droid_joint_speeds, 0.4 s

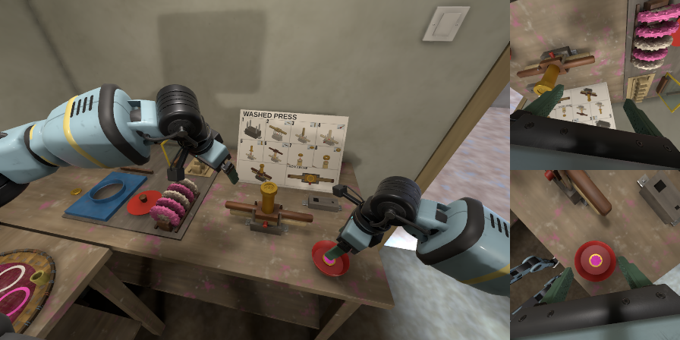R joints 81 40 -64 108 -111 86 1, 492 -150 899, 13 23 -97, 86 -51 0, 82. L joints 113 44 -81 108 -108 84 -143, 559 185 1050, 44 -6 -90, 43 89 15, 110. Torso joints 444. Base. Camera 177 15 1369, 77 14 -63, 18 -98 0

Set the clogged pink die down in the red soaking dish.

[0.13, 0.23, 0.18, 0.26, 0.26, 0.19, 0.04, 0.00, 0.00, 0.00, 0.00, 0.00, 0.00, 0.00, 0.00, 0.00, 0.000, 0.000, 0.000, 0.000]
